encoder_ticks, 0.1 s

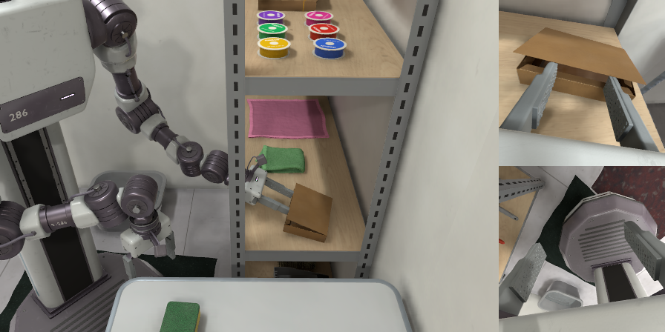R joints 6 -4 -54 100 11 -106 44, 309 69 29, 0 0 -100, 0 -100 0, 104. L joints -23 16 5 101 22 -20 21, 427 459 54, 79 45 -40, 49 -87 -2, 60. Torso joints 650. Camera 963 -310 872, -53 60 -60, 74 67 1
2119,2008,1433,3181,2170,837,2546,104,1785,2234,2101,3192,2296,1815,2287,60,650

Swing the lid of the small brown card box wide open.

2119,2008,1433,3181,2170,837,2546,104,1825,2196,2091,3182,2365,1791,2209,60,650
